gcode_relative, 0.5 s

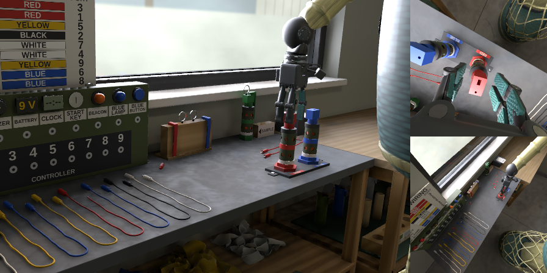R 534 -425 169, 0 1 -100, 1 100 1, 61. Base. Camera 5 784 423, 54 -80 -24, -82 -57 5

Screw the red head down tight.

G91 G1 X0.3 Y-0.2 Z0.0 A0.1 B0.0 C0.1 S23.3
